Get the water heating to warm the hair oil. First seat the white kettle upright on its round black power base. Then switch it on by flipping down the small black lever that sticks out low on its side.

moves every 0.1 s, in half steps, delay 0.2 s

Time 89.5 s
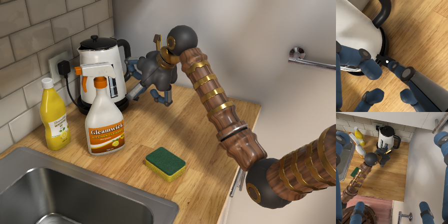C533 R563496460432568525567545559196t500390679i609500679m500609679r391500679e576497357 L483624478458579545557485581015t500501679i535500632m500466632r465500632e562623371

L553448446
L546456455
L538466464
L527476474
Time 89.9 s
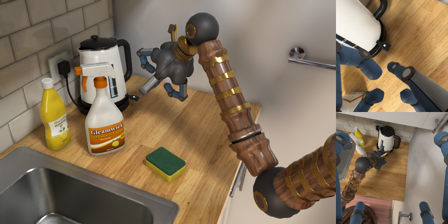C533 R563496459432568525567545559196t500390679i609500679m500609679r391500679e576497357 L495612467457578545557484581015t500500679i535500632m500466632r465500632e565625367

L517482483
L509490492
hold
hold
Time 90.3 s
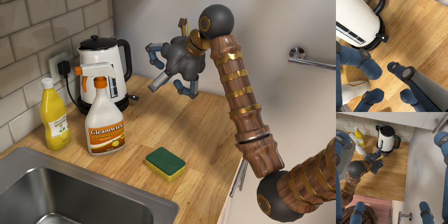C533 R563496460432568525567545559196t500390679i609500679m500609679r391500679e576497357 L500607462458579545557485581015t500500679i535500632m500466632r465500632e566626366

Lt500501501i500500501r500500501
Lt500516506i504500513m500495513r496500513
Lt500552512i524500537m500476537r476500537
Lt500580508i555500546m500444546r445500546
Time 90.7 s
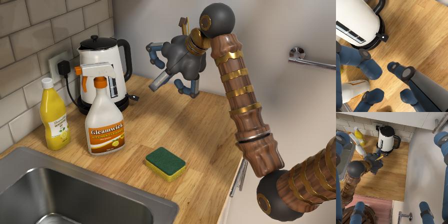C533 R563496460432568525567545559196t500390679i609500679m500609679r391500679e576497357 L500607462458579545557485581016t500501679i535500633m500466632r465500632e566626367

Lt500589495i569500532m500431532r431500532
Lt500559490
Lt500532490i528500499m500473500r473500500
Lt500512495m500491499r491500499
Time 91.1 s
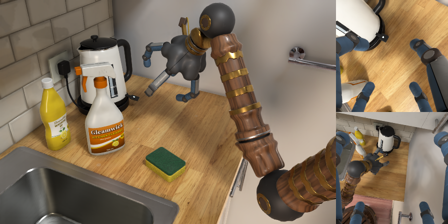C533 R563496460432568525567545559196t500390679i609500679m500609679r391500679e576497357 L500607462458579545557485581163t500589687i593500681m500407681r407500681e566626367

Li503500499
Lt500504499
Lt500502499
Lt500500499
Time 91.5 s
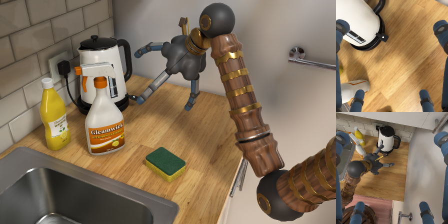C533 R563496460432568525567545559196t500390679i609500679m500609679r391500679e576497357 L500607462458579545557485581196t500609679i610500679m500390679r390500679e566626367

Lt500499500
Lt500499500
hold
hold
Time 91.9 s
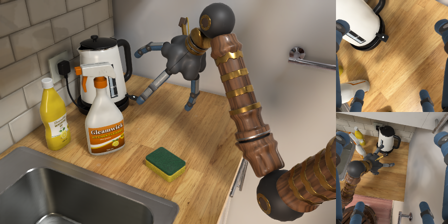C533 R563496460432568525567545559196t500390679i609500679m500609679r391500679e576497357 L500607462458579545557485581196t500610679i610500679m500390679r390500679e566626367

hold
hold
hold
hold
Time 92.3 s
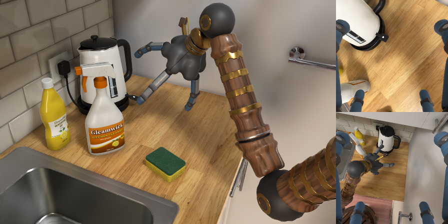C533 R563496460432568525567545559196t500390679i609500679m500609679r391500679e576497357 L500607462458579545557485581196t500610679i610500679m500390679r390500679e566626367

hold
hold
hold
hold
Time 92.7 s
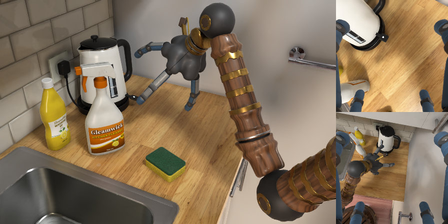C533 R563496460432568525567545559196t500390679i609500679m500609679r391500679e576497357 L500607462458579545557485581196t500610679i610500679m500390679r390500679e566626367

done
